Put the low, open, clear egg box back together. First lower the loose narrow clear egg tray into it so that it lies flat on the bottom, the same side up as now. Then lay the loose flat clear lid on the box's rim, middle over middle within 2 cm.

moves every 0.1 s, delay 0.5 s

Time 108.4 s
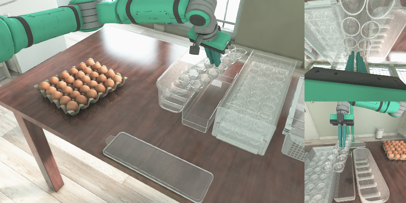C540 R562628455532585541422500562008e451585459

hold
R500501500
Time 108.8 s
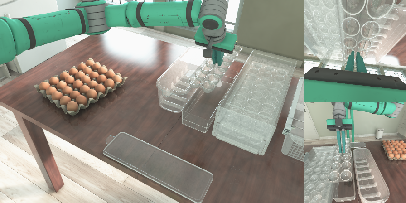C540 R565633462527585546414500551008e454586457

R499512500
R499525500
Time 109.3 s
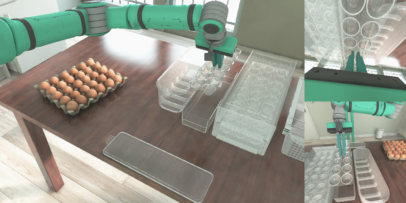C540 R566635462527585545414500551008e454587457

R499541500e497520495
R500539500e498520494
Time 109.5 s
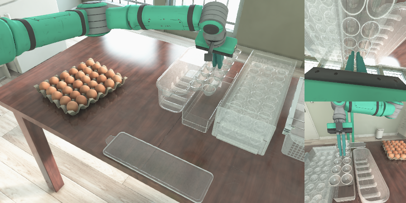C540 R565639462527585545414500551008e454590456

R500536500e498518494
R500530499
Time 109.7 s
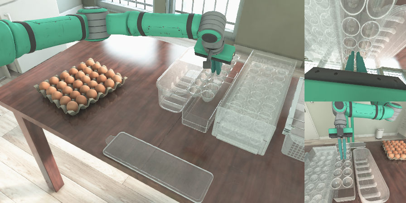C540 R566647462527585545414500551008e453595455

R499524500
R499516500
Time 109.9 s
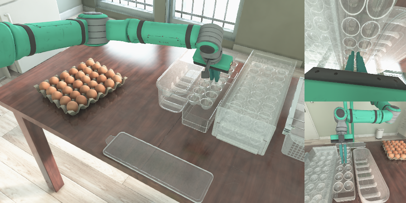C540 R566656462528585546414501551008e452599454

R499509500
R495504503
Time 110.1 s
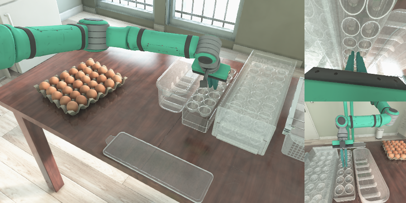C540 R566665462527585546414501551008e452603453

R490502506
R486500508
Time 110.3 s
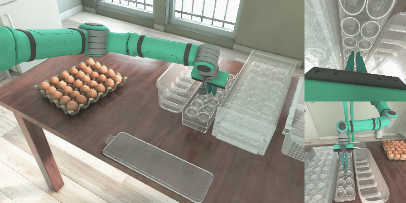C540 R566671462527585546414501551008e452606452

R483500510e485499510
R483500511
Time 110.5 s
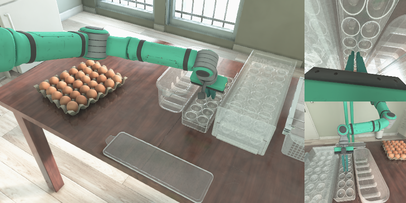C540 R565674462528585545414501551008e451607452

R484500510
R488500507
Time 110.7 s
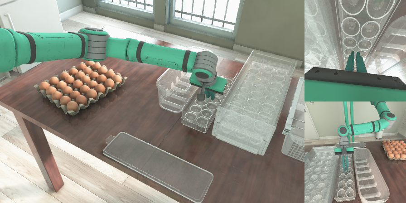C540 R564675463528585546414501551008e449608453

R493500504
R503500498
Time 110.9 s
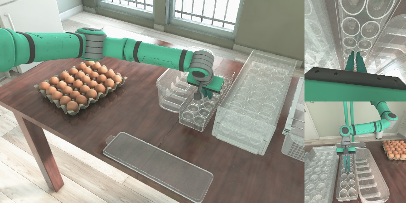C540 R561675464528585545414501551008e446608455

R513500493
R517500490
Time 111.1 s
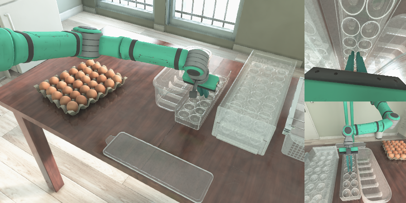C540 R557675467528585545414501551008e442609457

R515500490
R512500492
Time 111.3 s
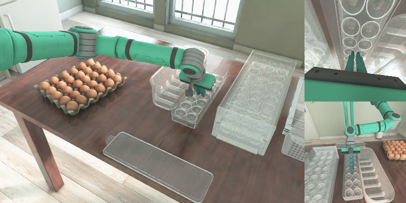C540 R555675468528585545414501551008e440609457

R508500495
Re504496499
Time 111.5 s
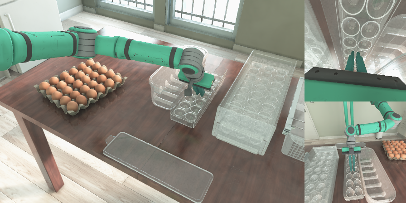C540 R556675467528585545414501551008e443609456

hold
hold
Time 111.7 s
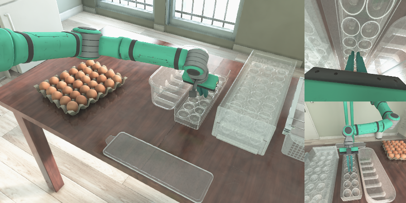C540 R560675465528585545414501551008e447609454

R500500500500500500510
hold
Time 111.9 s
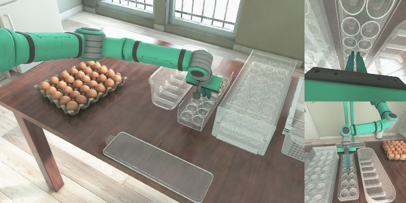C540 R562675464528585545414501551008e449608453

hold
hold
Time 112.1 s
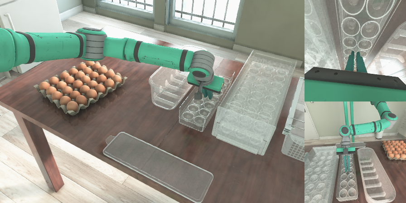C540 R563675463528585545414501551008e449607453

R500498500
R499489498
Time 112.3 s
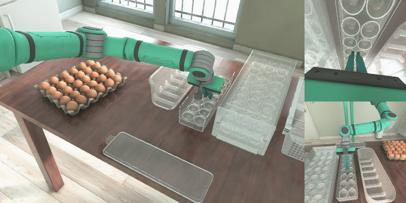C540 R563675463528585545414501551008e449607453

R496478494
R492466489
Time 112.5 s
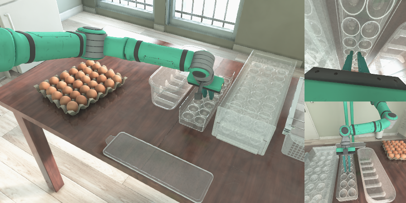C540 R563675463528585545414501551018e449608453

R488459484e496482510
R481463476500503500500e491484512
R474472470500506501500e485492512
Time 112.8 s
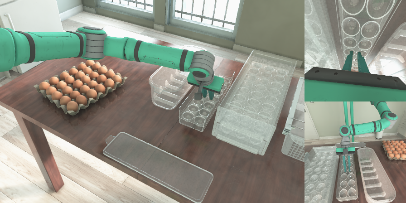C540 R563675463528585545414501551018e449607453

R473485468500511500500e479499512
R476495470500516500500
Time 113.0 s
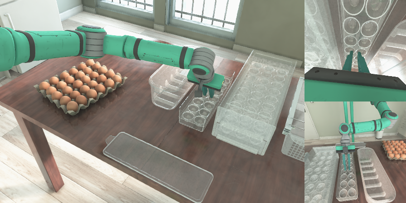C540 R562668461528585545414501551018e448605455

R478500472500518500500
R479502472500518500500
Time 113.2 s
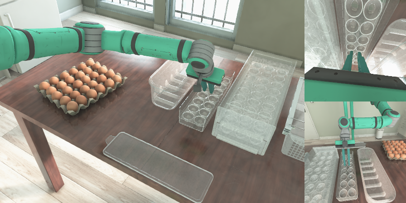C540 R559659457528584545414501552018e446601458

R478502472500519500500e474501510
R478501473499519500508e474499510
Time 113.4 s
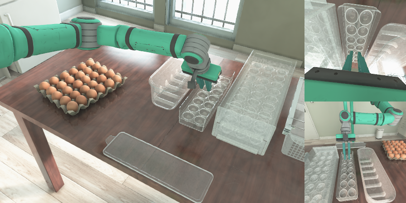C540 R553653450531584544418501557018e441601460

R478501473499518500500e474500508
R479501472500518500523e476500507
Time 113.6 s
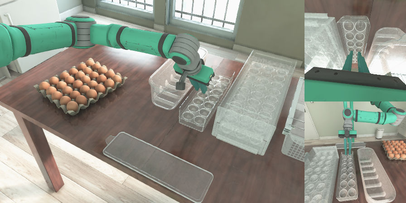C540 R548653444537584540426501567018e435602463

R478501472500519500500e476499507
R478501473499519500525e476498506
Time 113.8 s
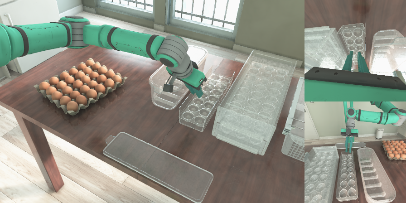C540 R543653437543584534436501577018e429602465

R478501473499518500500e477497506
R478501472500518500524e479496505
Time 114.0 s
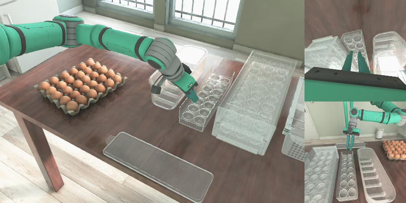C540 R538653431547584528448501585026e424602467

R477501472500519499500e479495505
R477500473500518499523
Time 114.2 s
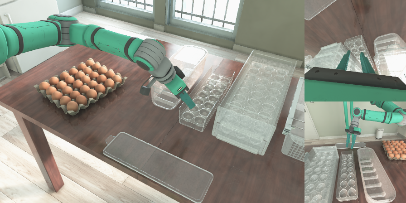C540 R534654425551583521460501592050e418602468

R477500472500518500500
R478502471500519500505
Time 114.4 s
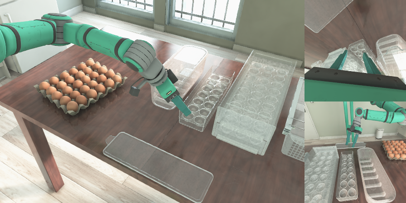C540 R529654419554583514474501597075e413601469

R478503472499519500500
R478505472499518500500e488491503
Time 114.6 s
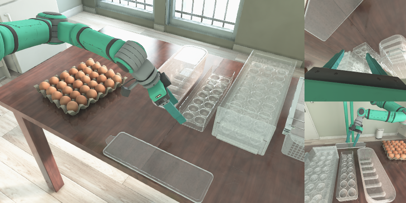C540 R524654413555583506488501599099e408600470

R480509473500518500500
R482514474500518500500
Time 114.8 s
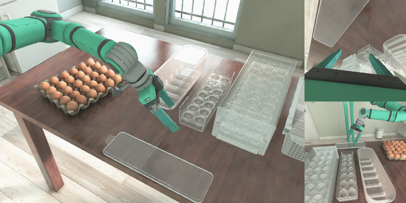C540 R518654406556583499501500600123e405599471

R487519477500515500500
R492523480500512500500
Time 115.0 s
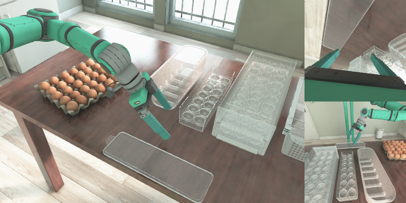C540 R514655400556582491516500599128e401598472

R497524485500508500500
R500522491499504500500
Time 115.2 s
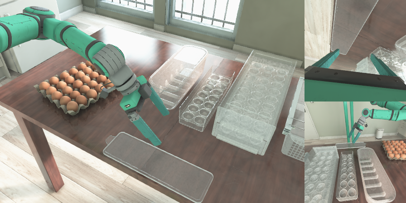C540 R509656394554582483529500596128e399596472

R502516494499502500500e504508497
R502510498
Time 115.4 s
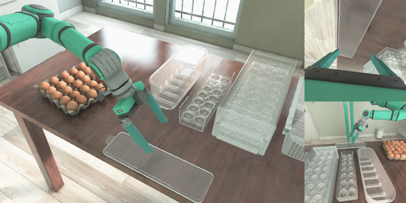C540 R505660388552582476542500591128e399597472

R501505499
hold
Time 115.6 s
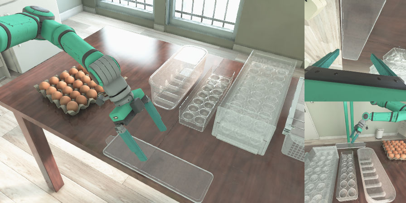C540 R504665384550582472549500587128e400600471

hold
hold
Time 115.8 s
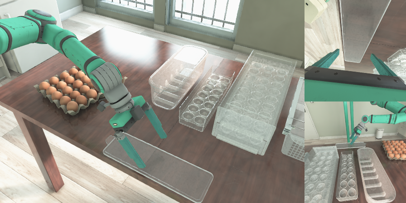C540 R504670382549582471551500586128e400602471

R502507499
R504515498
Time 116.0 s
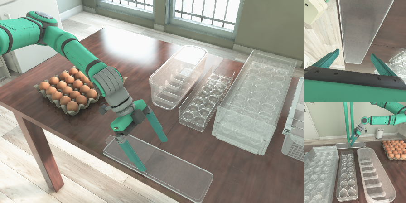C540 R505671382549582470552500586128e401603470

R505517498
R504514498
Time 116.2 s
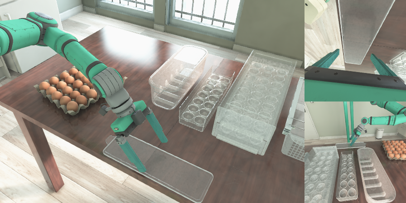C540 R505672382549582470551500586128e401603470

R503511498
R502508499
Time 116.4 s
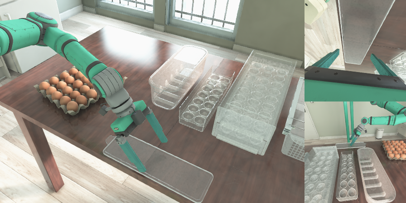C540 R505673382549582470551500586128e401604470

hold
hold
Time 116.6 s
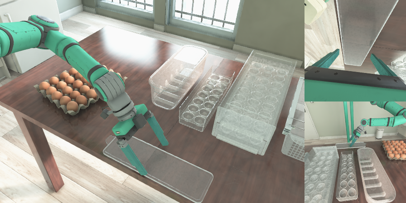C540 R506677381549582470551500586128e402607469

hold
R500500500500500500492
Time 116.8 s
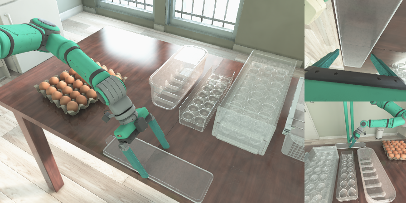C540 R507679381549582470551500586128e402609468

hold
R500500500500500500492
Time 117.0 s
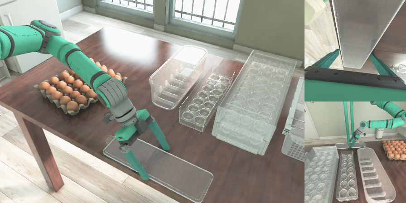C540 R507680381549582471551500586128e402609468

hold
R500500500500500500492
hold
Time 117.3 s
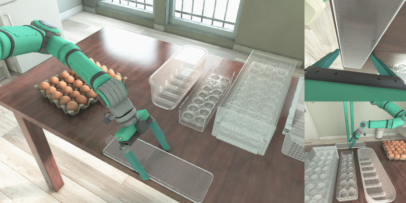C540 R507680381549582471551500586122e402609468

hold
hold
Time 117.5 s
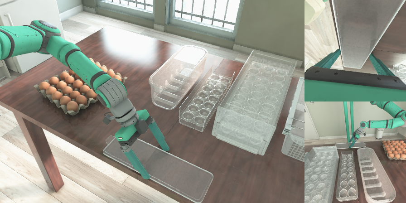C540 R507680381549582471551500586118e402609468

R500488500
R500474500500499500500e505484506
R500461500500496500500e507481507
R501452501500492500500e507483505
R502451503500487500500e510489503
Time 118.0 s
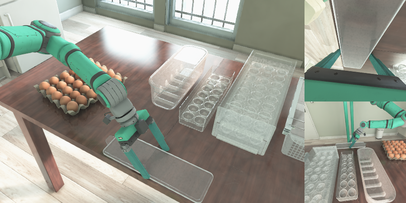C540 R507680381549582471551500586118e402609468

R504454506500484500500e514492501
R507456510500482500500e518491500
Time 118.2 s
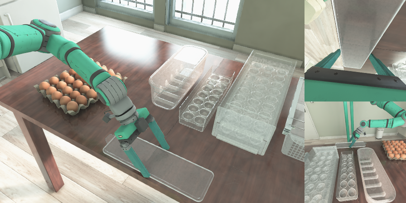C540 R507675381549582471551500586118e403606469

R511459515500482499500e520487501
R516465522500482499500e519485501
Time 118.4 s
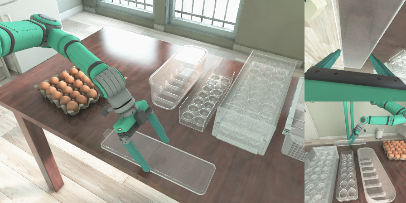C540 R507664381551582474545500589118e405602470

R520472529500482500500e516486501
R524480534500482500500e514489500
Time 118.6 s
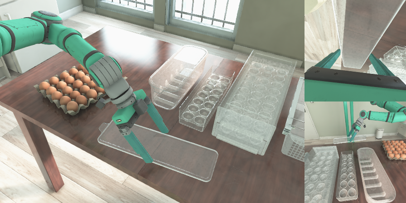C540 R508654382553582481534500594118e408600470

R526488537500481499500e513493499
R527494538501481499500
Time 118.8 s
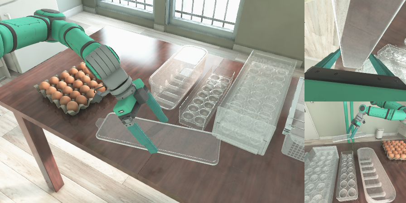C540 R510645385556582488520500598118e412598471

R527498539501482500500
R526500539500482500500
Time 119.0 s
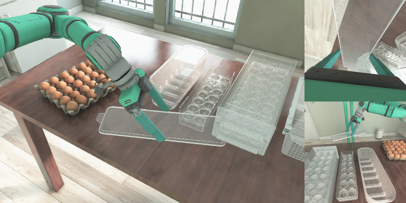C540 R514638392557582496506500600118e416594471

R526500539500481499500e514498496
R526499539501482499500
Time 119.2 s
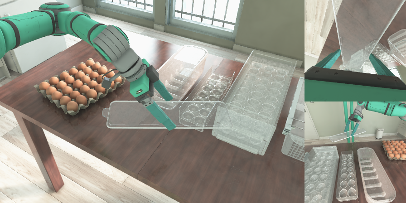C540 R520636400557582504492501600118e419592471

R526499538501482500500
R526500538500482500500
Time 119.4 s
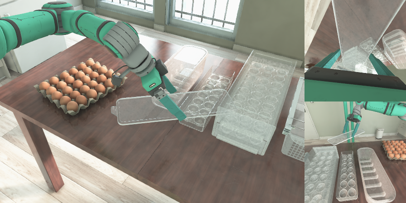C540 R526635408555582512478500598118e422592470

R525500538500482500500e520496493
R525500538501481499500e521494493
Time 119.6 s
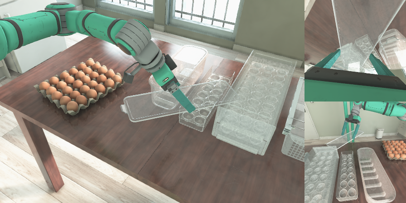C540 R532635417553582520464501593118e425592469

R525499538501481499500e523495491
R524499537501482500500e524496490
